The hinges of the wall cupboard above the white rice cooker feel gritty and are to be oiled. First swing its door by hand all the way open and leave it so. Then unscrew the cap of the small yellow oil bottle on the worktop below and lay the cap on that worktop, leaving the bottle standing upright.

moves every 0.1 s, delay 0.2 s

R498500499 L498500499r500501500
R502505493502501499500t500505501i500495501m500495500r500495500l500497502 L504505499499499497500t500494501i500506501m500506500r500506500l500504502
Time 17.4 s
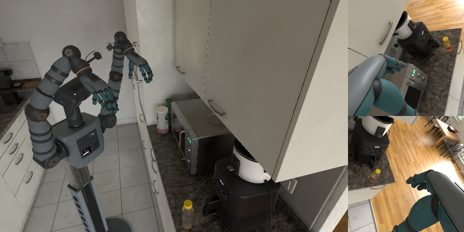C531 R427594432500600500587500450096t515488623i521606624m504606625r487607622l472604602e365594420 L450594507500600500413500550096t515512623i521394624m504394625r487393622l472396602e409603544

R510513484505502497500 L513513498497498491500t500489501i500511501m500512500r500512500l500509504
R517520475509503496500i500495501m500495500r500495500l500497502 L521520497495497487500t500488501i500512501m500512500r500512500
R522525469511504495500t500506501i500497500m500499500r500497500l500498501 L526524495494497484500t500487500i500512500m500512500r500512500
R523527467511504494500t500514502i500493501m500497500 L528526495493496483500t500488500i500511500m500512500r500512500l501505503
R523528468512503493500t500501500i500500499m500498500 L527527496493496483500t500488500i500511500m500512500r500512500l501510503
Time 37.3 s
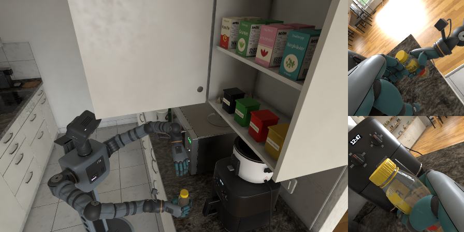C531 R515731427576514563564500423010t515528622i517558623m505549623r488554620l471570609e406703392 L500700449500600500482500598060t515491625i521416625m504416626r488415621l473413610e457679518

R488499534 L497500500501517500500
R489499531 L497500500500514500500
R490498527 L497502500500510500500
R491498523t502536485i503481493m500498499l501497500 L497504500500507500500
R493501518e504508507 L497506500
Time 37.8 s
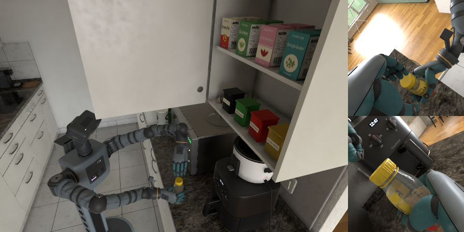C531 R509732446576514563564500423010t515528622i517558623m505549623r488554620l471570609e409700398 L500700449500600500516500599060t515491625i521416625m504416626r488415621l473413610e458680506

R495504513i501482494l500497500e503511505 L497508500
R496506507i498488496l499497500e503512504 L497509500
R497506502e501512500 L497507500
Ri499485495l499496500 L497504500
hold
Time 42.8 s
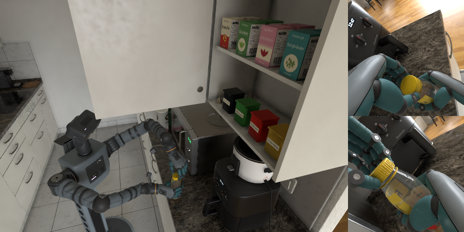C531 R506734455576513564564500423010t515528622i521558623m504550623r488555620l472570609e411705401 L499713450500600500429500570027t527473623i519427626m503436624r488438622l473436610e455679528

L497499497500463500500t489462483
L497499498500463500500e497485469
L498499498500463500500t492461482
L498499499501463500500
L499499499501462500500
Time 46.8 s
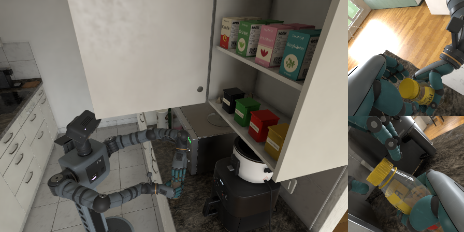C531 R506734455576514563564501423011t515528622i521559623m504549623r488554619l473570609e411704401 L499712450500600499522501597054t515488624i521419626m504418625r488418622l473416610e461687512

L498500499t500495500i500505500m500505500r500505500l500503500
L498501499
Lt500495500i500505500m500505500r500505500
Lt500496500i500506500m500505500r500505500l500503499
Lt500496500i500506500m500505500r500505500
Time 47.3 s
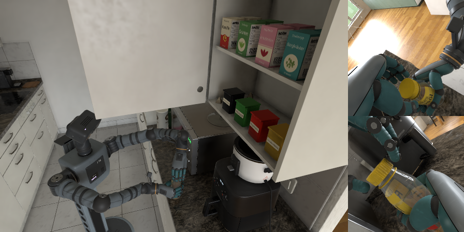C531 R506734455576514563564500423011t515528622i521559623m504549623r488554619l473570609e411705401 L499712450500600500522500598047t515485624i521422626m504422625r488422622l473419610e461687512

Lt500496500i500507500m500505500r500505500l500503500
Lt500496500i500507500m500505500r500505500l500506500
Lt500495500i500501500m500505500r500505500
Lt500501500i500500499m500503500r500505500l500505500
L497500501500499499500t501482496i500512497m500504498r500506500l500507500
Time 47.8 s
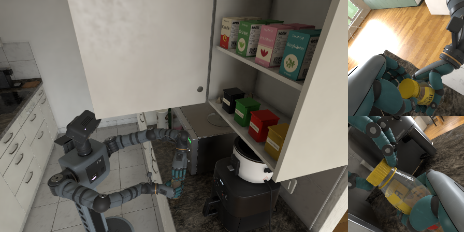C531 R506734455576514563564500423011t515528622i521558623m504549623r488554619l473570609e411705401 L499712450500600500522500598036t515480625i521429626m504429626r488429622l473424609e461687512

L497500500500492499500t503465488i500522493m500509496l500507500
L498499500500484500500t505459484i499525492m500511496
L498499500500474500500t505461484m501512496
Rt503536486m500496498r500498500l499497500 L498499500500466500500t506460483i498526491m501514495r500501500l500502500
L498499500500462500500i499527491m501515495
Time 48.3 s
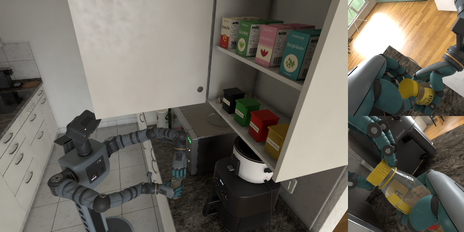C531 R506734455576514563564500423011t515528622i521558623m504549623r488554619l473570609e411704401 L499712450500600500510500599031t514476624i522431626m503430625r488437622l473434609e461687516

L498499500500461500500t507458481i499529489m501516494e493490515
Rm501497498r501496499 L498499500500462500500t507457480i499530489
L498499500500462500500
L498499499500461500500
L498499499499461500500
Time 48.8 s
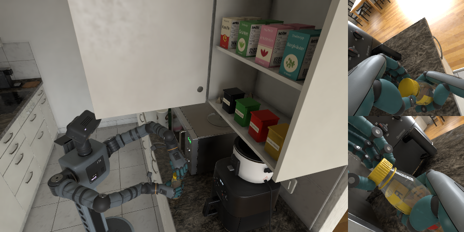C531 R506734455576514564564500423010t515528622i521558623m504549623r488555620l472571609e411705401 L499712450500600500444500583031t515475624i521430626m504429626r488438622l473436609e457684527

L499499499499461500500e498484482
Rm500498500r500495498 L499499500500462500500
L498499500500462500500
L498499500500462500500
L499499500500461500500
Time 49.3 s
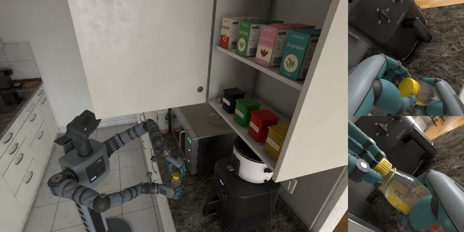C531 R506734455576514563564500423010t515528622i521558623m505549623r488555620l472571609e411704401 L499712450500600500403500524030t514475624i523430626m504429626r488438622l473436609e456676520

L499499500500461499500e496493462
L498499500500462499500
L498499500500463500500e493497460
L498499500500470500500
L497499500501479499500e493501475
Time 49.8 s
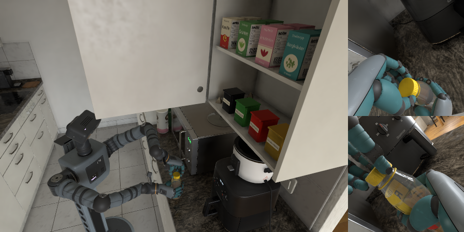C531 R506734455576514563564500423011t515528622i521558623m505549624r488555620l472571609e411705402 L499712450500600500412500453030t514475624i523430626m504429626r488438622l473436609e454672502

L498499501501490499500
L498496501500497500500
L498495501
L498495500
hold
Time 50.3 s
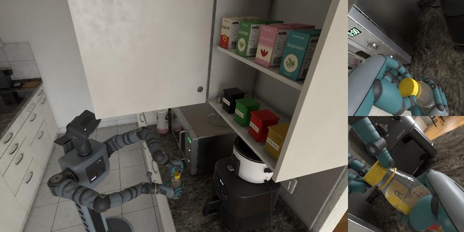C531 R506734455576514563564500423011t515528622i521558623m505549624r488555620l472571609e411705402 L499711450500600500433500426031t515475624i523430626m504429626r488438622l473436609e451671491

L498498500t507458480i497531488m501517493
hold
Rt505536486i499485495m500497498l500496499
L497498500t501457480i505530490m501514495
L497489500
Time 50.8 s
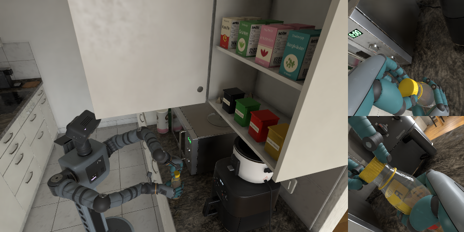C531 R506734455576514563564500423011t515528622i521558623m505549624r488555620l472571609e411704402 L499710450500600500432500426030t520476624i515430625m504431625r488438622l473436609e451670491

L498480502500501500500t497458481i503531489
L498479510500506499500e494487509
L498485520500511499500e496485526
R498495500 L499495528500514500500e502491539
R499490499 L499505530500516500500t499458480
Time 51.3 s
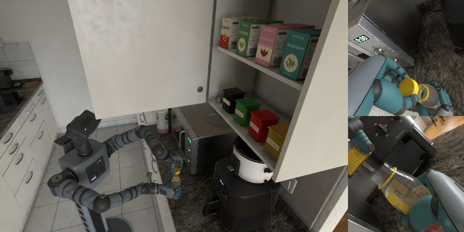C531 R506734455576513563564500423010t516528622i521558623m504549623r488555620l473570608e411705401 L499703451500600500429500429030t519475624i517429626m503431625r488438622l473436609e449667493

R501490491 L499517525500516500500
R503495483 L498528518500515500500
R506497476 L498535510500513500500t499458481
R507498473t503536486m500499500 L498538504500511500500
R507499469 L498539501501509500500
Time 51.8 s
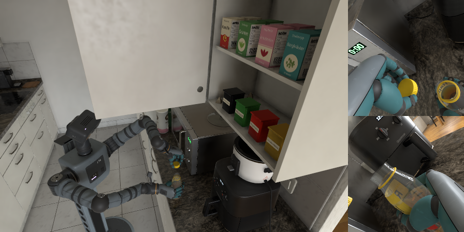C531 R507732451576514563564500423010t516528622i521558623m504549623r488554620l473570608e410703399 L499709465501600500412500452030t517475624i516429626m503430625r488438622l473436609e451667516

R508500467 L498539500500508500500
R508499466 L499537500500508500500
R508498466 L499535500500507500500m502517493
R508499468 L498532500500507500500
R508499470 L498529500500506500500
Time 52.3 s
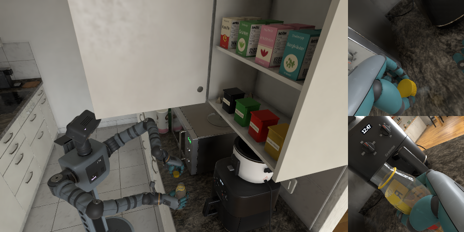C531 R512732434576514564564500423011t515528622i521558623m504549623r488555620l473570608e406704393 L499731466500600500405500469031t512475624i516430626m503429626r488438622l473436609e455676524

R507499472 L499525500500504500500
R505498475 L498522500500503500500e503507498
R504499478 L498518500
R503499481 L498514500
R502501486 L498511500
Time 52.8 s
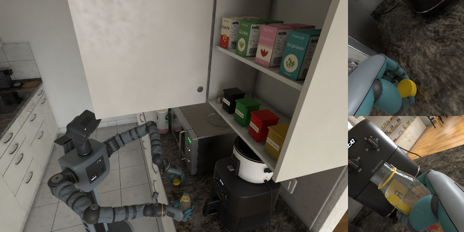C531 R517732419576514564564501423011t515528622i521558623m504549623r488555620l473570608e404707389 L499746466500600500402500479031t511476624i516430626m503429625r488438622l473436609e457683526

R501504491 L499508500
R500506496
R498506499 L498502500
hold
hold
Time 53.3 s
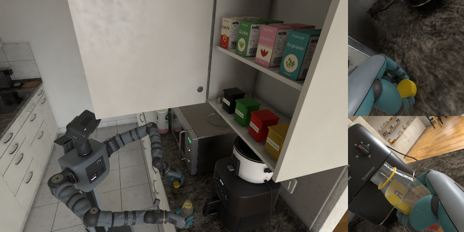C531 R519734412576514564564500423011t515528622i521558623m504549623r488555620l473570608e404712389 L499751466501600500402501479031t511476624i516430626m503429625r488438622l473436609e458685525

hold
R499500500t501519495i499492498r500498499l500499500 Lt502477493i503517495m501509497
Rt499500500i500499500m500499500r500499500l500500501 Lt500499500i500500501m500501500
R498500500t500499500i500501500m500501500r500501500l500501500 Lt500501500i499499500m500499500r500499500l500499500
Rt500500499i500501500m500502500r500502500l500502500 Lt501500500i499497500m500498500r500498500l500498500
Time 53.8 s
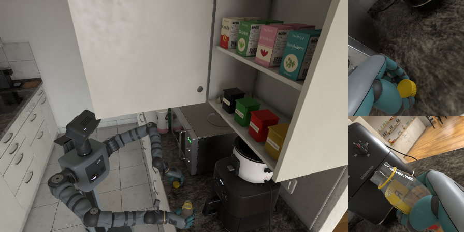C531 R519734412576514563564500423011t516527622i521558623m504549623r488554620l473570608e404713390 L499751467501600500402501479031t511476624i517430626m503429625r488438622l473436609e458685525

Rt500501500i500502500m500503500r500503500l500502499 Lt501500500i499497500m500497500r500497500l500497500
Rt499500500i500502500m500504500r500503500l500503500 Lt501501500i499496500m500497500r500496500l500496500
Rt499492501i500511501m500514501r500509501l500508500 Lt502507500i501490500m500492500r500488500l500487500
Rt499484501i500520501m500520501r500521501l501510501 Lt504513499i502483499m501486499r500484500l500486500
Rt500479502i500523501m500523502r500519502l500516500 Lt505513500i502483499m501485500l500489500
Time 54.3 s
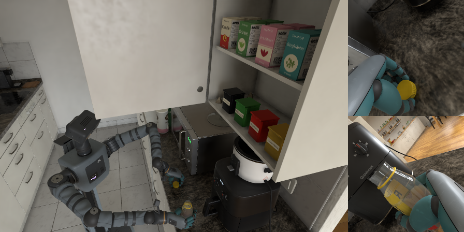C531 R519735412576514563564500423019t516523622i521562624m504552623r488558620l472573608e404713390 L499751466501600500402501479037t510480624i516429625m503426625r488435622l473433609e458685525

Rt500479501i500520501m500523502r500520501l500516498 Lt505510500i505487499m502488500r500492500l500494500
Rt500483500i500517500m500522501r500519501l499515496 Lt504506500i505496500l500496500
Rt500490500m500519500r500518499 Lt501497501i503502501m500499501
Rt500496500r500511499l500503499 Lt500481499i500511501m500505500
Lt501464494i498519499m500510499
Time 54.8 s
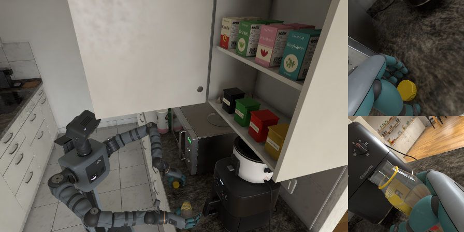C531 R519735412576514563564500423077t515496624i521592626m504585626r487586622l472595607e404713390 L499752466500600500402500479068t516493624i521410624m504412625r488418622l473417609e458685525

Rt500501500 Lt503451485i499525497m500515498
Lt502468489i499520496m500513498
Lt498526504i500492501m500499501
Lt497532504i500490501m500499501
Lt497534502i500489501m500497501
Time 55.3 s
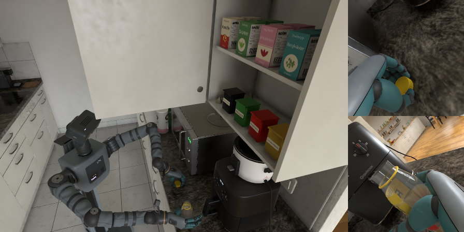C531 R519735412576514563564500423089t515493624i521597625m504597626r487597621l472598606e404713390 L499752466501600500402501479028t517464620i521425625m504419624r488417622l473416609e458685525

Lt498520500m500498501
L498498500t499511499i500500499m500499500
L498491500t501495500
L498482500t501490501i500502500
L497476500t501490500
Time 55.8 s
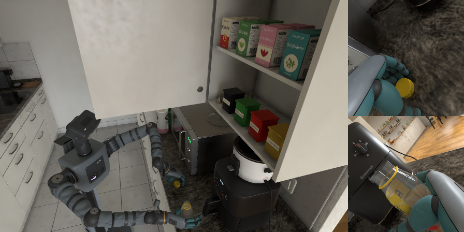C531 R519735412576514563564500423089t515493624i521597625m504597626r487597621l472598606e404713390 L499751466500600500402500479068t514500624i521415626m504417626r488417622l473416609e458685525

L495473500
L491470499i500501500e495487500
L487471499t500499500e494486500
L484474499e495489500
L484478498e496491499
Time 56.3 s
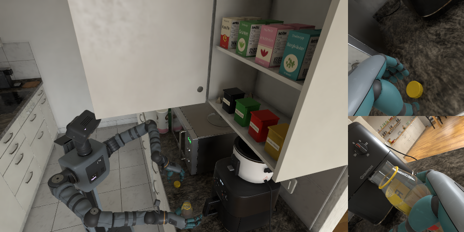C531 R519735412576514563564500423089t515493624i521597625m504597626r487597621l472598606e404713390 L497739466500600500402500479057t515489624i521417626m504417625r488417622l473416609e456680527

L485481498e496491499
L486482498
L487484499
L489487499
L491489499
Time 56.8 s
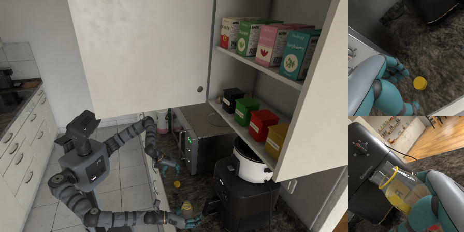C531 R519735412576514563564500423089t515493624i521597625m504597626r487597621l472598606e404713390 L490727466500600500402500479056t515489624i521418625m504417625r488417622l473416609e453674528

Rt500501500 L493492499
hold
R494498497
R488497492 L499500500
R480495485
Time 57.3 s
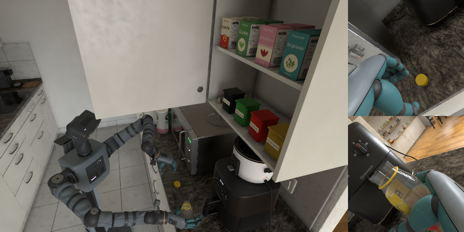C531 R519735412576514563564500423088t515493624i521597625m504597626r487597621l472598606e404713390 L486722465500600500402500479056t515488624i521418625m504417625r488417622l473416609e452672528

R473494479t500501500
R467492476t500503500
R464490474
R464487475
R467486479
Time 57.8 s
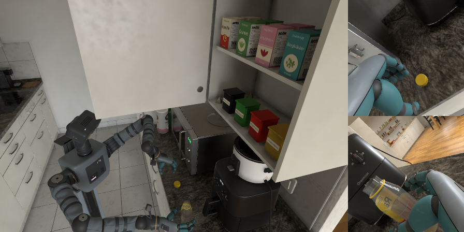C531 R508733403576514563564501423087t515495624i521597625m504597626r487597621l472598606e394709378 L486722465500600500402500479056t515488624i521418625m504417625r488417622l473416609e452672528

R473487484
R479489489
R486493493
R493496497
hold
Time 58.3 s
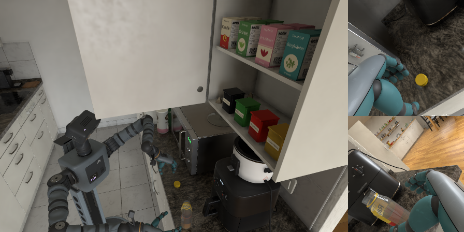C531 R492726392576514563564501423085t515497624i521597625m504597626r487597621l472598606e378703368 L486722465500600500402500479056t515489624i521418625m504417625r488417622l473416609e452672528

hold
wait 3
R499499501 L500499500
hold
hold
hold
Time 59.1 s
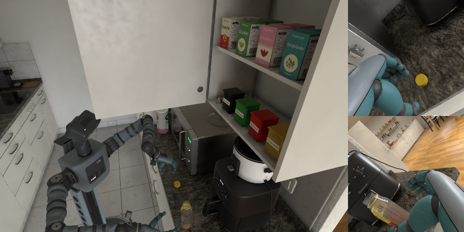C531 R491725391576514563564501423085t515497624i521597625m504597626r487597621l472598606e376703367 L487722465500600500402500479056t515489624i521418625m504417625r488417622l473416609e452672528

hold
hold
hold
hold
R499500501
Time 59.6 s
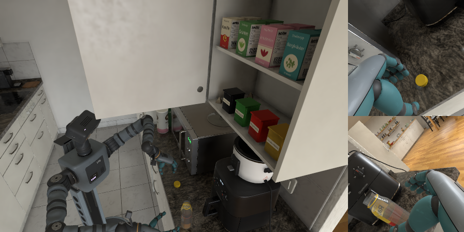C531 R491725391576514563564500423085t515497624i521597625m504597626r487597621l472598606e376703367 L487722465500600500402500479056t515489624i521418625m504417625r488417622l473416609e452672527

hold
hold
hold
hold
hold
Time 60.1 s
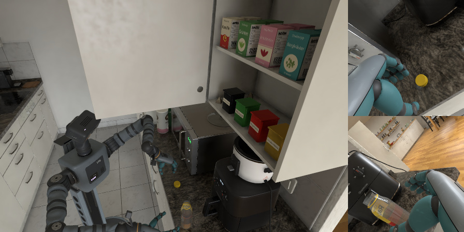C531 R491725391576514563564500423085t515497624i521597625m504597626r487597621l472598606e376703367 L487722465500600500402500479056t515489624i521418625m504417625r488417622l473416609e452672527

done
